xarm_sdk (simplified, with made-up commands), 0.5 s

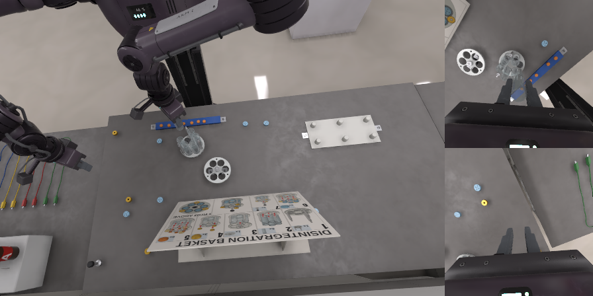R 421 -339 156, 0 0 -100, -44 -90 0, 23. L 321 -26 174, 0 0 -100, -83 -55 0, 25. Base. Camera 716 123 790, -40 -2 -92, 14 99 -9
right.set_servo_cartesian([420.9, -338.9, 156.4, -179.9, 0.1, -26.2])
right.set_gripper_position(175)
left.set_servo_cartesian([321.1, -26.3, 174.2, -179.9, 0.1, -56.6])
left.set_gripper_position(195)
base.move(0.0, 0.0, 0.0)

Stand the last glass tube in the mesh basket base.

right.set_servo_cartesian([420.8, -339.2, 156.4, -179.9, 0.1, -26.2])
left.set_servo_cartesian([318.7, -27.5, 129.5, -179.9, 0.1, -56.6])
left.set_gripper_position(150)
base.move(-0.1, 0.0, 0.0)
